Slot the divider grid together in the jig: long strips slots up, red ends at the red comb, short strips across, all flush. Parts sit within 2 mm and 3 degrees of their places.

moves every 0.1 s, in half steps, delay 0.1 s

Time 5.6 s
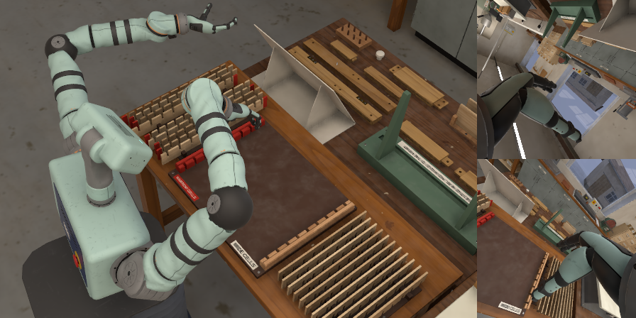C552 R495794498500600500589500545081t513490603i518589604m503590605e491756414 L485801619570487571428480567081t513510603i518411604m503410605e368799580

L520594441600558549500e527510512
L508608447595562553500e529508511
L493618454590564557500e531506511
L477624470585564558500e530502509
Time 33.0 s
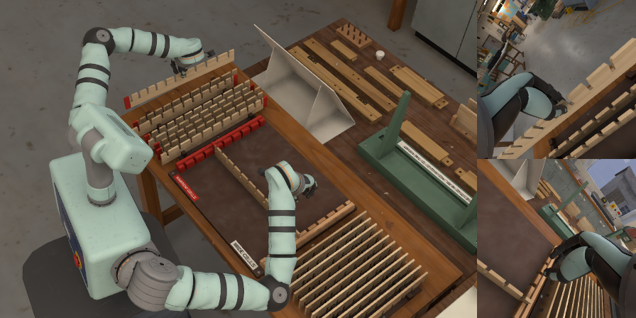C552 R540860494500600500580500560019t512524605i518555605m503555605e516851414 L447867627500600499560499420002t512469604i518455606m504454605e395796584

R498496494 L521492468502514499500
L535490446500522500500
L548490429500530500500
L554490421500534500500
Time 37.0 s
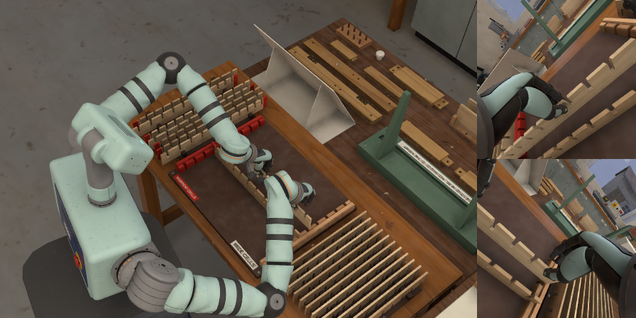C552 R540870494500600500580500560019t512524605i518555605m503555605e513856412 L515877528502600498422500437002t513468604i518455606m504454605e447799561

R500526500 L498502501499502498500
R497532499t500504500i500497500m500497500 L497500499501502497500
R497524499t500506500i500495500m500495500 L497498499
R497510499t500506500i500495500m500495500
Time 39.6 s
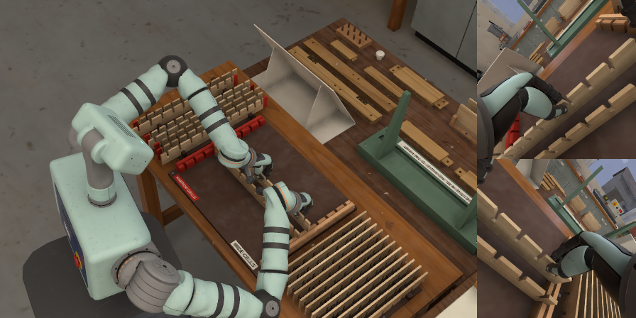C552 R540882494501600500580499559002t512533604i518547605m503547605e510863410 L515883528504600498421502439002t513468604i518455606m504454605e448803562

R497520499 L497518499
R497512499 L497510499
hold
hold
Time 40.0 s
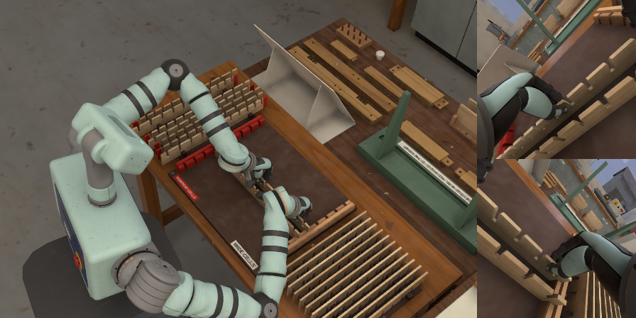C552 R540886494501600500580499559002t512533604i518547605m503547605e508865409 L515887528504600498421502439002t513468604i518455606m504454605e449806561

hold
Rt501508497i500495498m500497498 L498500501t501492497i500506498m500502499
R498500501t500503499i500498499m500499499 Lt500497499i500502499m500501500
Rt500499500i500501500m500501500 Lt500501500i500499500m500499500
R497498499t500499500 Lt500501500i499499500m500499500
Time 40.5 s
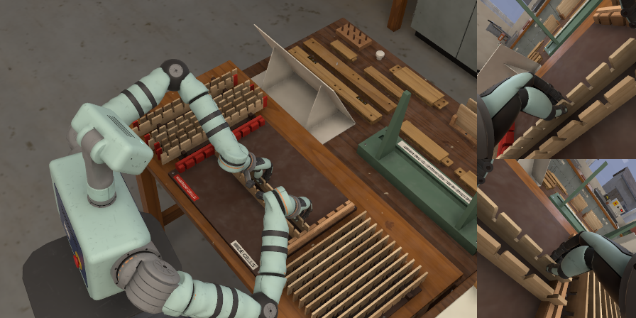C552 R540887494501600500580499559003t512532604i518547605m503547605e508865409 L515887528504600498421502439003t513469604i518454606m504453605e449806561

R497490499t500498500i500502500m500502500 L499492498t500502500i500498500m500498500
R498478501t501500500i499500500m500501500 L497478499t500502500i500498500m500497500
R500460500t500497500i500503500m500503500 L495464504t500503500i500497500m500497500
R503444501t500493500i500507500m500507500 L490456509500496500500t500502500i500496500
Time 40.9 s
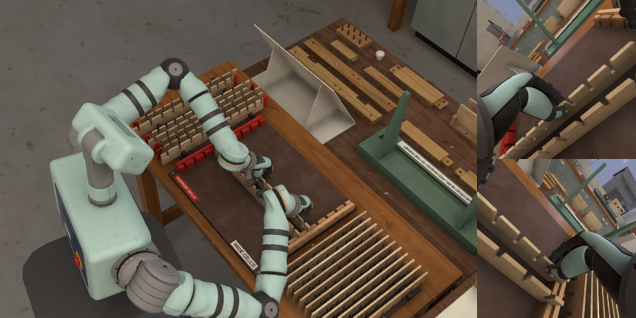C552 R540885494501600500580499559006t512530605i517549605m503549605e509864410 L515885528504600498421502439007t513471604i518452606m503451605e449805561

R509430510t500493500 L480460523500488500500
R520424517 L471470539500480500500m500499500
R526424523501500502500 L460484557501472502500
R526430523 L452492571501466502500
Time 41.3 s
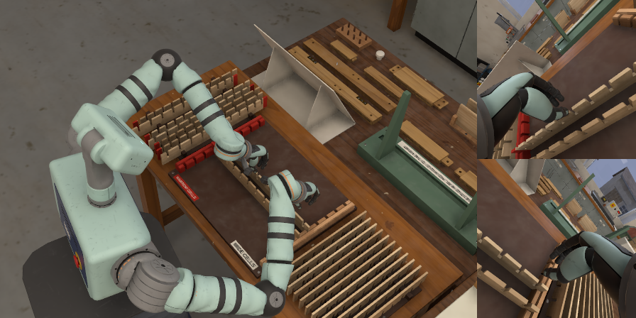C552 R544869497501600500580499559019t512524605i518555605m503556605e513857414 L510877535504600498428502430012t513473604i518448606m503449605e444799564

R518450517 L447496574501464502500
R509470508500500500500 L447496574501464502500
R503484501 L447496574501464502500
L446496573501464502500
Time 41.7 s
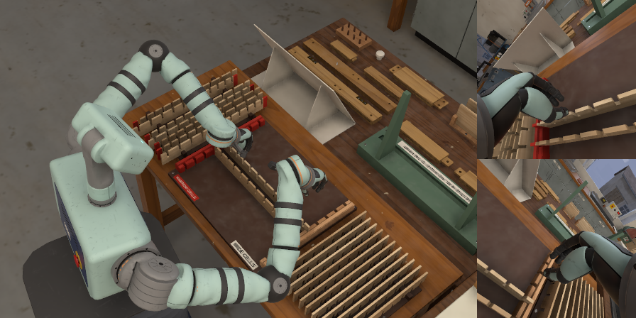C552 R548861500500600500580500560020t512523605i518556605m503556605e516849420 L500877550504600499446501416012t513473604i518448606m503449605e435797571

L446496573501464502500
L447496574501464502500
L447496574501462502500
L449496574501462502500
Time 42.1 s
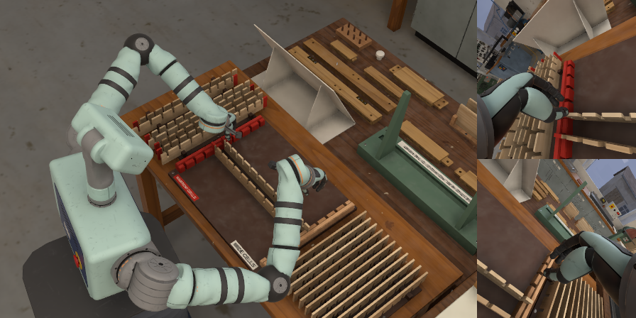C552 R548860500500600500580500560020t512523605i518556605m503556605e516849420 L487877568503600499475500403012t513473604i518448606m503449605e424796577

L449496574501464502500
L448496572501464502500
L448496572501464502500
L446496573501464502500
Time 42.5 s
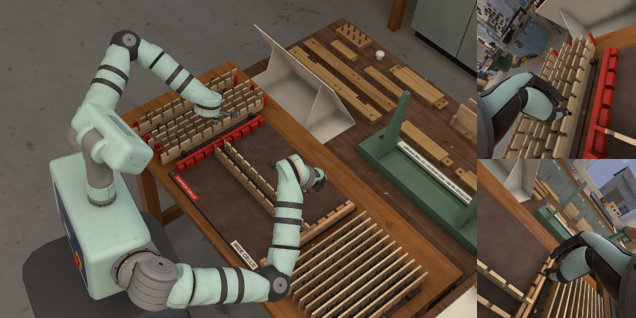C552 R548860500500600500580500560020t512523605i518556605m503556605e516849420 L476877585502600500502500400012t513473604i518448606m503449605e415796580

L446496573501464502500
L449496574501464502500
L449496574501464502500
L448496572503466501500
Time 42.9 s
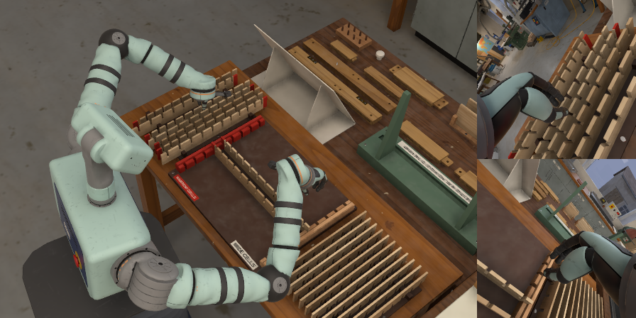C552 R548860500500600500580500560020t512523605i518556605m503556605e516849420 L465877602501600499530499405012t513473604i518448606m503449605e406797583

L447496570503466501500
L450498567501466502500
L459506556501472502500
L471516541503480501500
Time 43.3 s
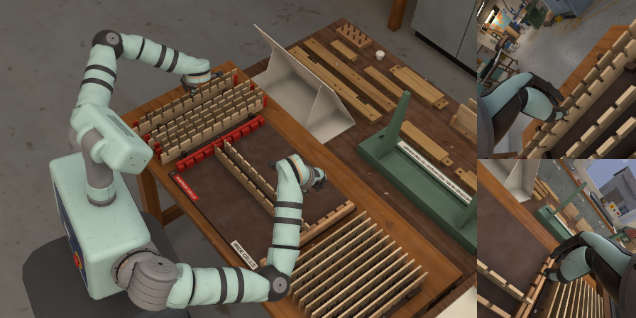C552 R548860500500600500580500560020t512523605i518556605m503556605e516849420 L454877618500600499553499415012t513473604i518448606m503449605e401798584

L484518522503488501500
L492516507
L496508499
hold
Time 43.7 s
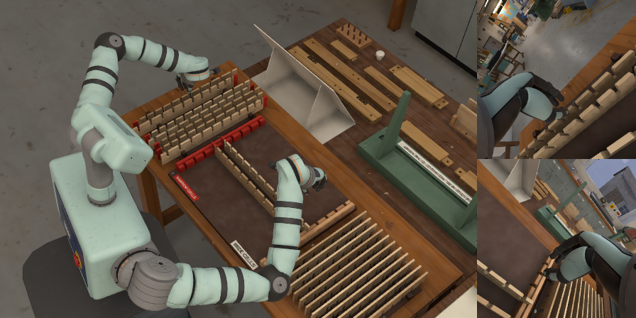C552 R548860500500600500580500560020t512523605i518556605m503556605e516849420 L451882622499600500560501420012t513473604i518448606m503449605e402801585

L499496496
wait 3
R501498496 L501496496
hold
L501494496
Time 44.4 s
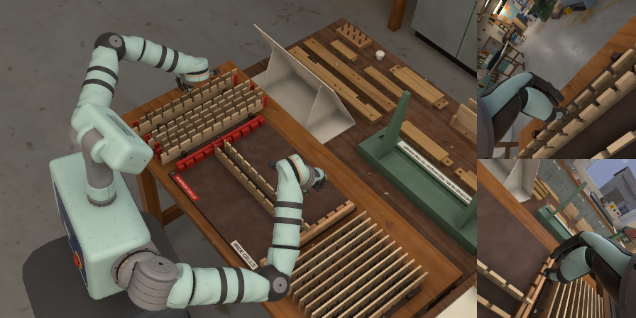C552 R548860500500600500580500560020t512523605i518556605m503556605e516849420 L451882622499600500559501419012t513473604i518448606m503449605e402801585

hold
L499496496
hold
L497504497499498498500
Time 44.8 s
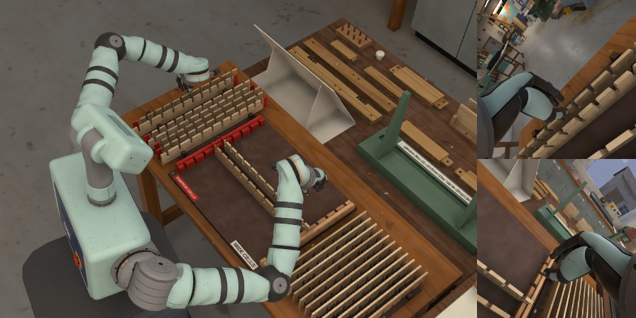C552 R548860500500600500580500559020t512523605i518556605m503556605e516849420 L451882622499600500559501419012t513473604i518448606m503449605e402801585

L497516497
L497522497
L499522496
L499516498t500495500i500506500m500505500
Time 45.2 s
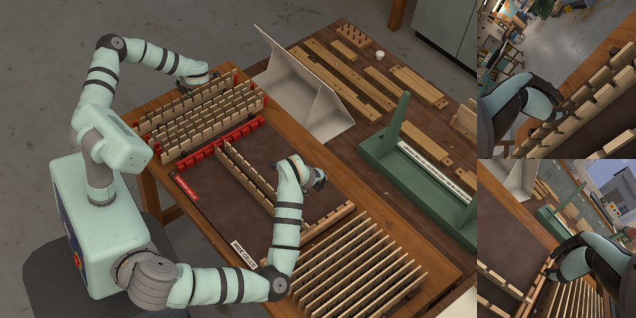C552 R548860500500600500580500560020t512523605i518556605m503556605e516849420 L451886622500600500560500420012t513473604i518448606m503449605e402803585

L499508498
L499502498t500495500i500507499m500505500
Lt500495500i500506499m500505500
Lt500497499i499503499m500500499
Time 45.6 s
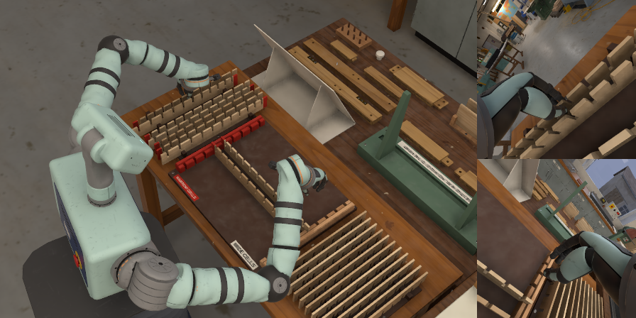C552 R548860500500600500580500560020t512523605i518556605m503556605e516849420 L451888622500600500560500420003t513470605i518454606m503453605e403805585

Lt501493497i499505498m500501499
Lt501488495i499507497m500502498
L499496496
R499496496 L499490496i499508497
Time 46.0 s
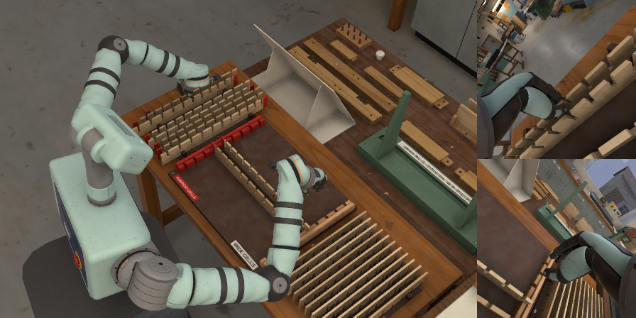C552 R548860500500600500580500560020t512523605i518556605m503556605e516849420 L451888622500600500560500420002t513469604i518454606m503453605e403805585

L499478496m500503499
L499460496
L499442496i500508497
L499430496
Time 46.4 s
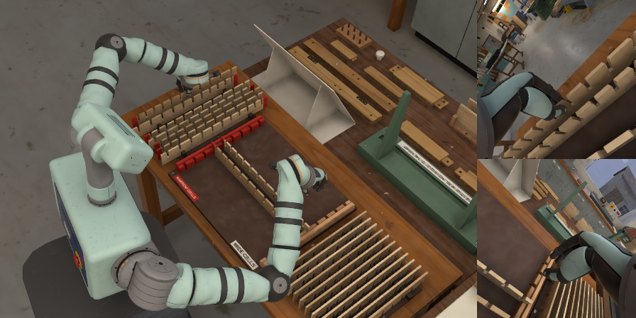C552 R548860500500600500580500560020t512523605i518556605m503556605e516849420 L451884622500600500560500420002t512468604i517454606m503454605e402803585

L499426498
L499438498
L499456498
L499472498
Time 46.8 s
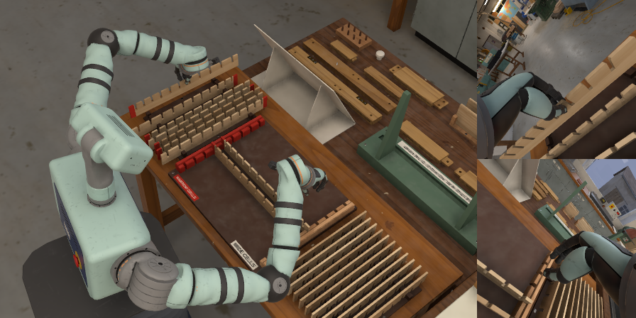C552 R548860500500600500580500559020t512523605i518556605m503556605e516849420 L451869622500600500560500420002t512468604i518454606m503453605e398797584

L499486496500498500500
L499494496
hold
hold
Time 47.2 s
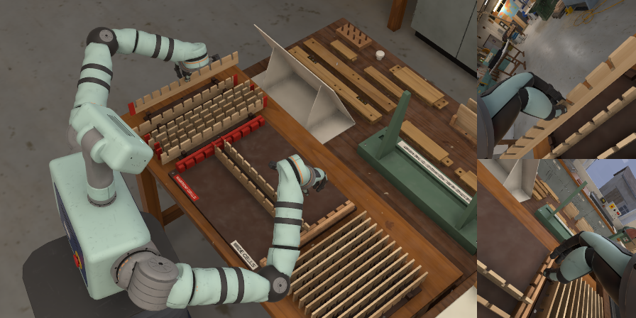C552 R548860500500600500580500560020t512523605i518556605m503556605e516849420 L451867622500600500561500420002t512468604i518454606m503453605e397795583

R499496496500498500500 L510494484500506500500
L522492470500514500500
R498496494 L537490452502524499500
L549490438502532499500
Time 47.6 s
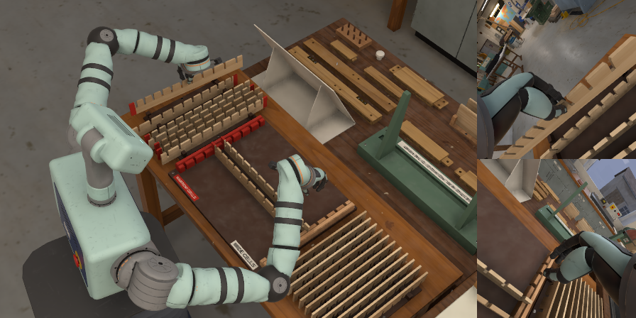C552 R548860500500600500580500560020t512523605i518556605m503556605e516849420 L454867618500600500554500416002t512468604i518454606m503453605e398795583

L557488431502534499500
L558488428502534499500
L558490428502536499500
L558490426500536500500
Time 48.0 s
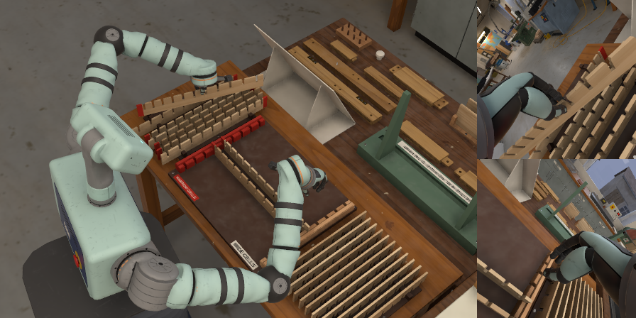C552 R548860500500600500580500560020t512523605i518556605m503556605e516849419 L467865603501600502531502405002t512468604i518455606m503453605e403793582

L558488426500536500500
L558488428502536499500
L558488428502536499500
L558490426500536500500m501504498
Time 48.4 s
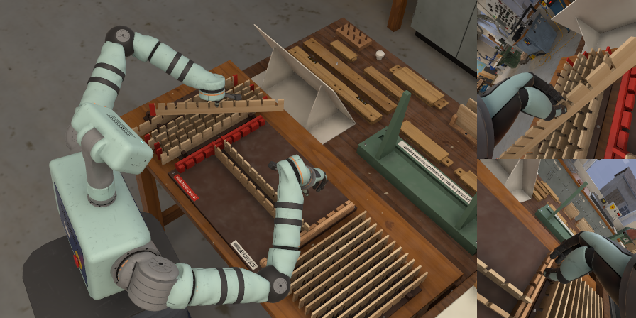C552 R548860500500600500580500560020t512523605i518556605m503556605e516849419 L478864589501600503507503400002t512468604i518455606m503453605e412791580

L556494427500536500500
L554498427502536499500
L555500425501536497500
L555502425501536497500
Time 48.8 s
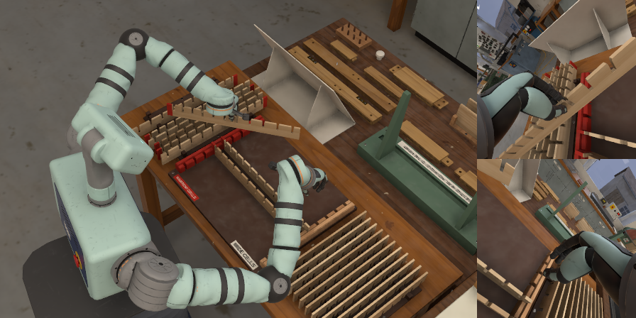C552 R548860499500600500580500560020t512523605i518556605m503556605e516849419 L491863574501600504479504402002t512468604i518455606m504453605e422790576

L553502426502536499500
L553502426500536500500
L554504427500536500500
L554504427501536497500
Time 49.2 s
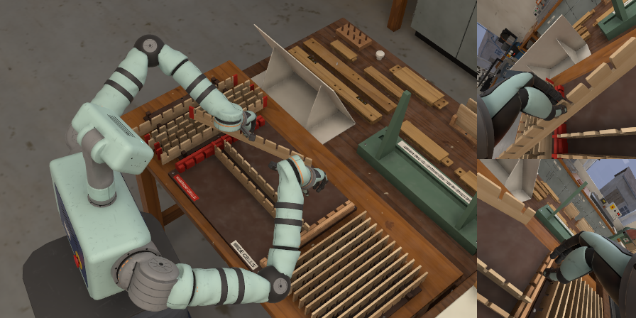C552 R548860499500600500580500560020t512523605i518556605m503556605e516849419 L505865555502600504451505413002t512468604i518455606m504453605e433791570

R497498499 L553502426501536497500
R497500499 L552502428501536497500
R497510499 L548508436500532500500
R497520499 L539516447500526500500
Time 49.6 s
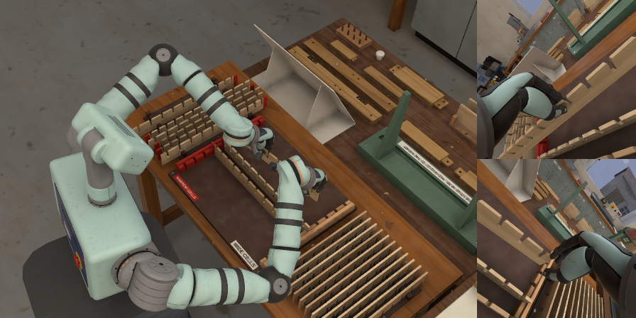C552 R548860499500600500580500560020t512523605i518556605m503556605e516849419 L516866541504600505431506428002t512468604i518455606m504453605e443794564

R497528499 L523530467499518498500
R497532499 L510538486
R496526499 L501532497499502498500
R496518499 L498522501
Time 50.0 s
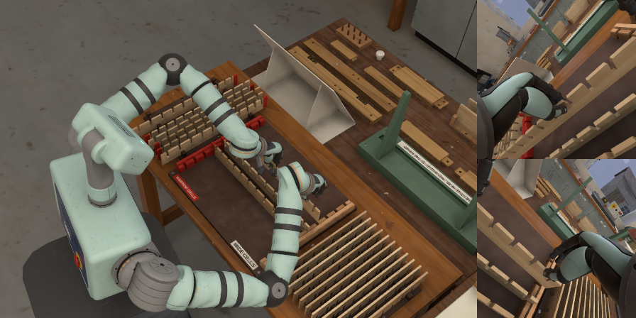C552 R548868499500600500580500560020t512523605i518556605m503556605e514852418 L522874533504600504422506438002t512468604i518455606m504453605e449799560

L497510499
hold
hold
hold
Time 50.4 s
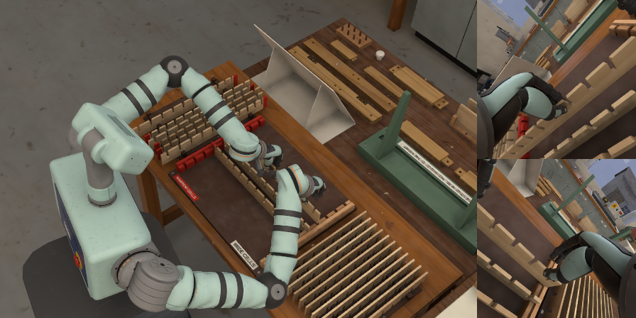C552 R548870499500600500580500560020t512523605i518556605m503556605e514854418 L522876533505600504422506438002t512468604i518455606m504453605e449801560

hold
hold
R498496501 L496498501
L494498502t502490497
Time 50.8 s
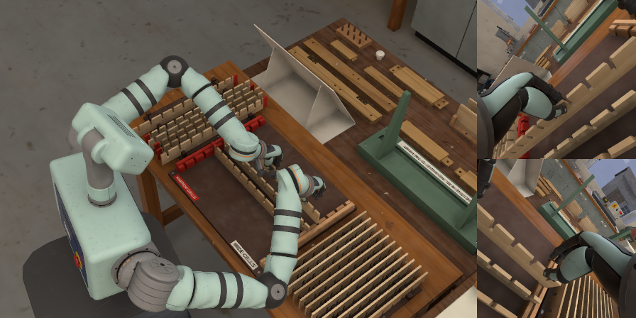C552 R548869499500600500580500560020t512523605i518556605m503556605e514854418 L522876533505600504422506438002t512468604i518455606m504453605e449801560

L496496501
hold
hold
R496506499 L498500501
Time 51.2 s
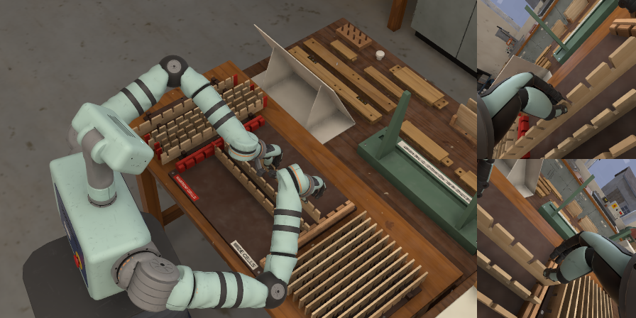C552 R548869500500600500580500560020t512523605i518556605m503556605e514854418 L522876534505600504422506438002t513468604i518455606m504454605e449801560

R496518499 L500502500501500497500
R498528501 L500500500501498497500
R497532499t500503500i500497500m500497500 L497500499
R497524499t500506500i500495500m500495500 L497498499
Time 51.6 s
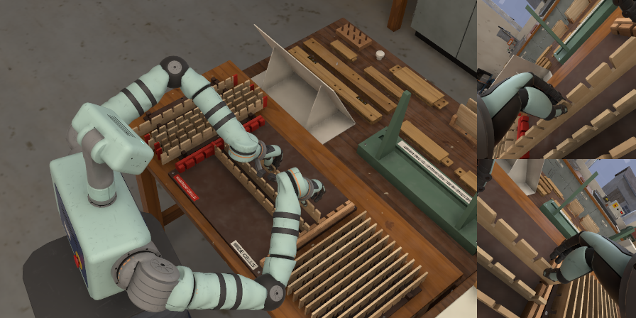C552 R548875500500600500580500560020t512523605i518555605m503556605e513856417 L522877534506600505423507437002t513468604i518455606m504454605e449802560

R497510499i500495500m500495500
Rt500505500i500494500m500495500
Rt500505500i500494500m500495500
Rt500505500i500494500m500495500
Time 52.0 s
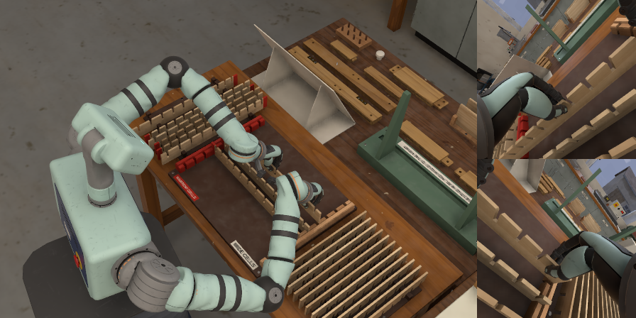C552 R548877500500600500580500560008t513529605i518549606m503550605e512857417 L522877534506600505423507437002t513468604i518455606m504454605e449802560

Rt500505500i500494500m500495500
Rt500500499i500499500m500494500
Rt501506498i500496498m500499499
Rt501510496i499493497m501499498
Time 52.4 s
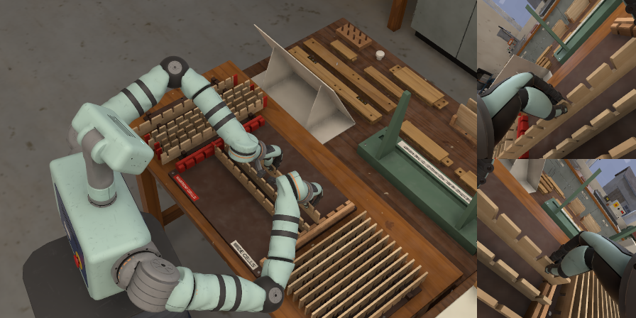C552 R548877500500600500580500560003t512530605i518546607m503546606e512857417 L522877534506600505423507437002t513468604i518455606m504454605e449802560

Rt501515495i500494497m501499498
Ri500495497
Ri500494497
Rt501513496i499494497
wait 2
R498498501 L497498499499500498500
L497500499499498498500
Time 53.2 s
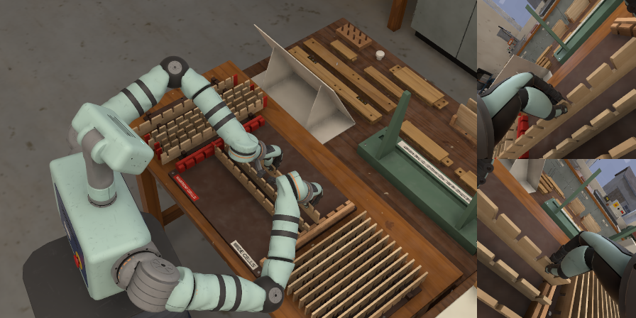C552 R548877500500600500580500560002t513530605i517544606m504545605e512857417 L522877534506600505423507437002t513468604i518455606m504454605e449802560

R498498501499498498500 L497500499499498498500
L497500499
R497502499 L497504499
R497508499 L497508499
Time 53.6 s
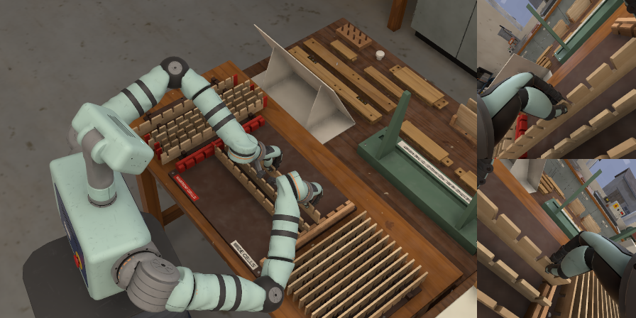C552 R548878500501600500579499561002t512530605i517544606m504545605e512857417 L522878534507600504423508436002t513468604i518455606m504454605e449802560

R497512499 L500510500
R498514501 L500514500499500498500
R498516501 L497518499
R497520499 L497520499
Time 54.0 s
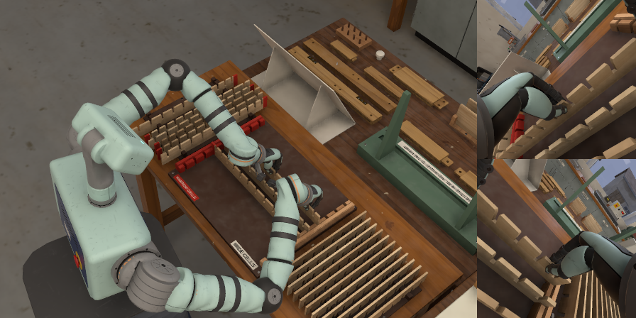C552 R548881500501600500579499561002t512530605i517544606m504545605e511859417 L523882534507600504423508437002t513469604i518455605m504454605e450805560

R497522499 L497520499
R497520499 L497518499
R497510499 L497510499
hold
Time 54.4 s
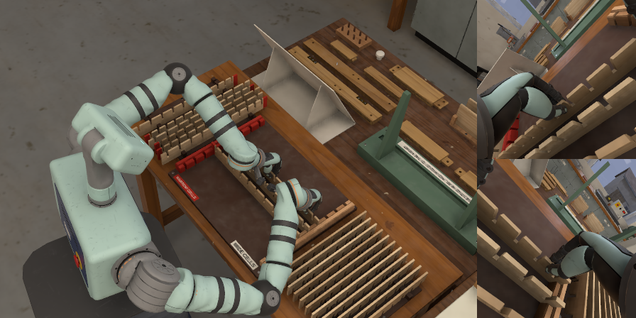C552 R548886500501600500579499561002t512530605i517544606m504545605e510861416 L522886534507600504423508436002t513469604i518455605m504454605e451808560

Rt502514495i500494497m500499500
hold
Rt502510497i500498499 Lt502492497i499505498
R497500499t500503499i500499500m500500499 L498500501t501497499i500502499m500501499
Rt500499500i499501500 Lt500501500i500499500m500499500
Rt500498500i499501500m500501500 Lt500501500i500499500m500498500
Rt500498500i499502500m500502500 L499498498t500502500i500498500m500498500
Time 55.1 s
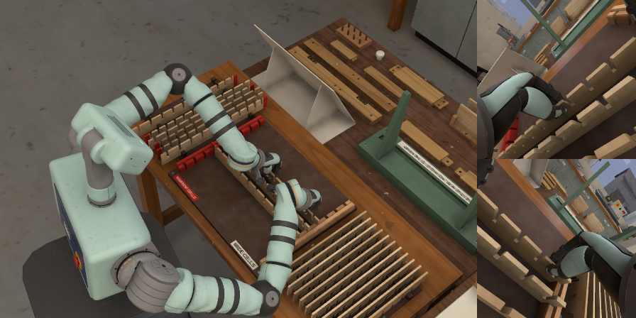C552 R548886500501600500579499561003t512530605i518545606m504546604e510861416 L522887534508600504423508436003t513470604i518454606m504453605e451808560

R497490499t500498500i500503501m500503501 L499490498t500502500i500497500m500497500
R497478497t500495500i500510501m500506500 L497478499t500503500i500497500m500497500
R494462496t500497500i500512500m500504501 L494464502500498500500
R489452493t500501499i501505499m499500500 L490456508500494500500t500501500i500497500
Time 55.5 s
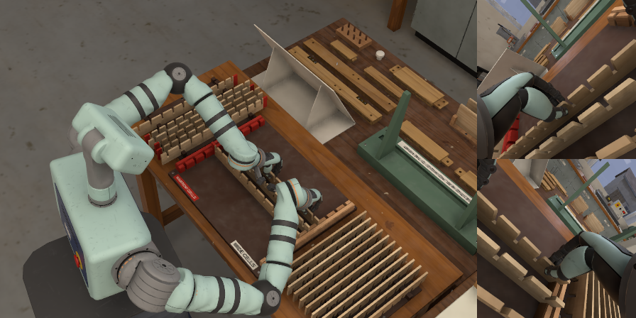C552 R548885500501600500579499561009t512527605i517548607m504549605e510861416 L523885534508600504423508436009t512472605i518451605m504450605e451807560

R475450481t500497499i501506498m500504500 L479460520500488500500
R458454468t500498500i501503499 L469470533498482501500
R439458455 L455482549498474501500
R427462446498500501500m500502500 L446492560499468503500
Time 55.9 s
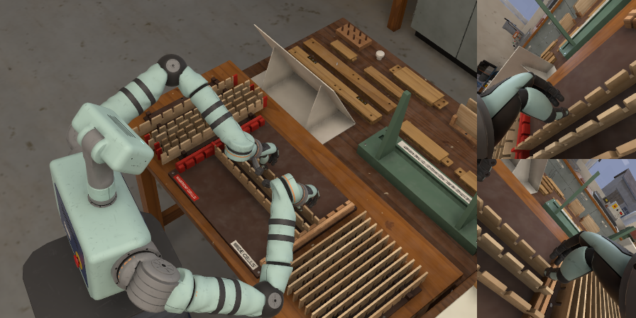C552 R543875496501600500579499561018t512524604i518556606m504554605e512859413 L519878538507600504429508430012t512473605i518449605m504449605e447801563

R422464442 L441496564499464503500
R422464442 L441496564498464501500
R422464442 L440498566499464503500
R422466443 L440498566499464503500
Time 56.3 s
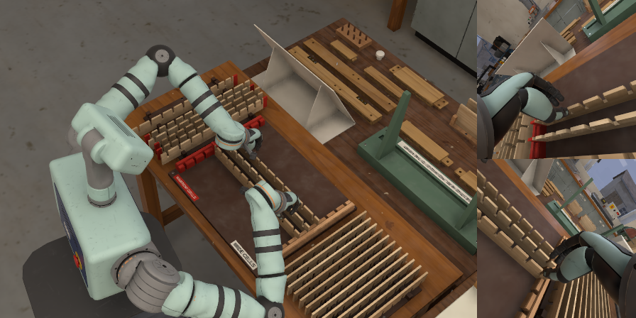C552 R527867484502600500579498561020t512523605i518556606m504556605e512859404 L507877552506600504449506414012t512473605i518448606m504449605e439798569

R431470449497502503500 L441496564499464503500
R444474457e517460473 L441498564499464503500
R464482474 L442498566499464503500
R481490487499500503500 L442496566498464501500
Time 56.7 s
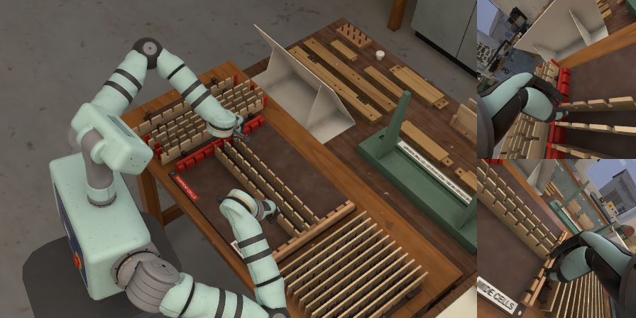C552 R512861473502600500580499560020t512523605i518556606m504556605e515851396 L494877566504600503474504404012t512473605i518448606m504449605e429797575

R492494494 L442496566498464501500
L441498564499464503500
L441496564499464503500
L441496564501464502500
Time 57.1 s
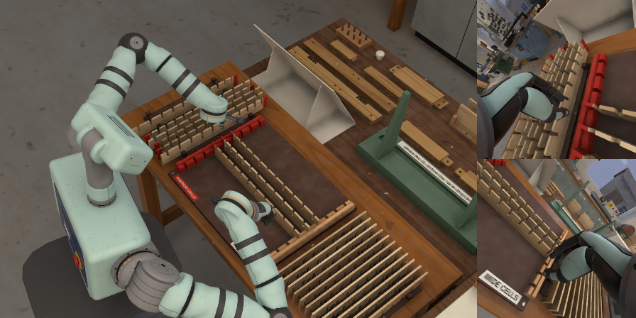C552 R510860471501600500580500560020t512523605i518556606m504556605e516848395 L481877581503600502501502400012t512473605i518448606m504449605e419797579

L441496564501466502500
L440496562498466501500
L441496564498464501500
L443496563498464501500
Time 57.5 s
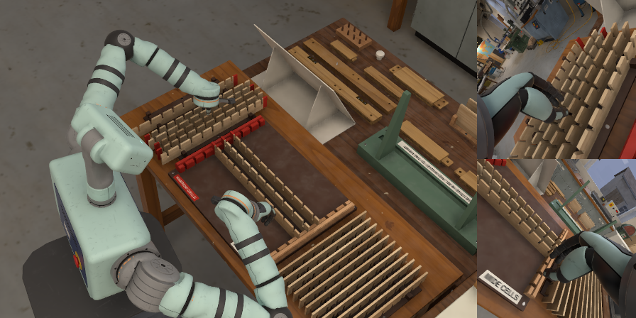C552 R510860471500600499580500560020t512523605i518556606m504556605e516848395 L470876594501600502524501403012t512473605i518448606m504449605e409797582

L442498561499466503500
L445500558501468502500
L455506549500472500500
L465516535500480500500
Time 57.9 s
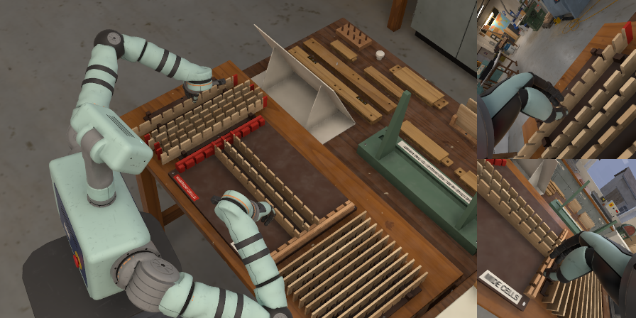C552 R510860471500600499580500560020t512523605i518556606m504556605e516848395 L457877608500600500549500413012t512473605i518448606m504449605e402798584

L481520519501490502500
L494516506501496502500
L497508499500498500500
hold
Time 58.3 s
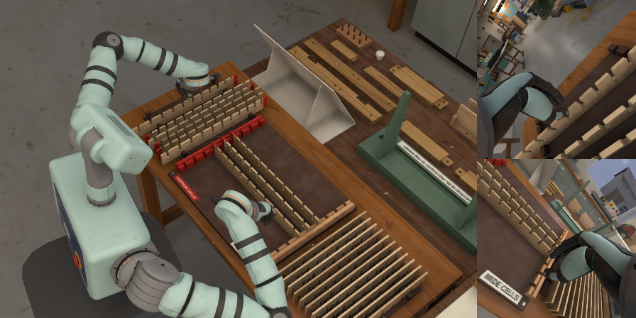C552 R510860471500600499580500560020t512523605i518556606m504556605e516848395 L451881615500600499560500420012t512473605i518448606m504449605e401801585

hold
hold
L499496498
hold
R499498496 L501496497
